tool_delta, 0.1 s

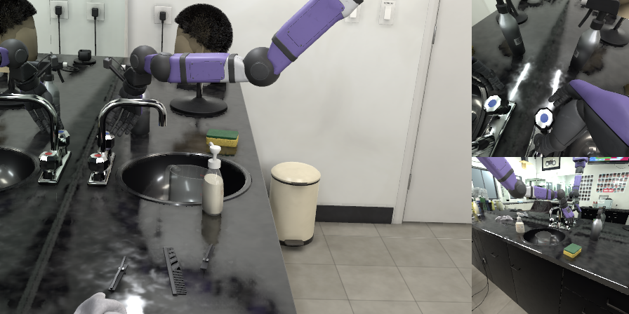R -316 633 1805, -46 82 -34, 5 41 91, 67, tips 16 6 122, 21 88 123, 4 89 123, -12 89 119, -28 89 104. Camera 730, 2 36 93, 100 -6 0

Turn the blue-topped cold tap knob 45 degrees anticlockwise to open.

R496505524500499500501t500500500i500500500m500500500r500500500l500500500
